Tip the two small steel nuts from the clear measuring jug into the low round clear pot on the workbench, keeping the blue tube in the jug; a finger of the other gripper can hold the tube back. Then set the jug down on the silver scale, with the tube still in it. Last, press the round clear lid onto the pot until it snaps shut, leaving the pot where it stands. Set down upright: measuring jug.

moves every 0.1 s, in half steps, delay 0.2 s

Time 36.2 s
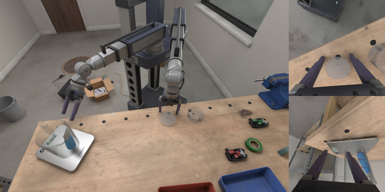C547 R400639346461571441582497442060e442595401 L528658362500600501598500480080e533595386

L499498486
L501498490
L500498494
L500498496
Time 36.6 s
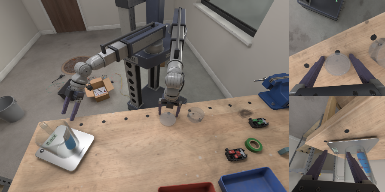C547 R400639346461571441582497442060e442595401 L527658359500600501598500480080e532595383

hold
L502498500500500500494
L502498500500500500495
hold
hold
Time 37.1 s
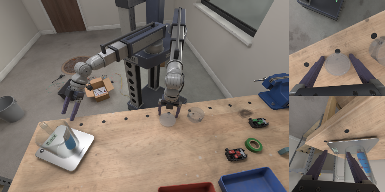C547 R400639346461571441582497442060e442595401 L527658358500600501598500480080e532595382

hold
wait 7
R522506497506494496490 L502498502498500502505
R544516492510488495500 L502498504
R571524486517482491500 L504498506494500502500
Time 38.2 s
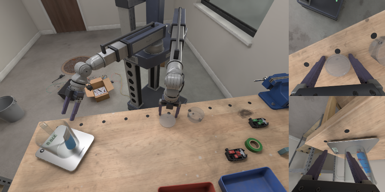C547 R400639346461571441582497442060e442595401 L527658358500600500598500480075e532595383

R589530485521476489500 L504498508490500501500
R599530485523470491500 L503496510486500503500
R599526487523468491500 L503494510484502503500
R599522487520466493500 L506492508482508503500
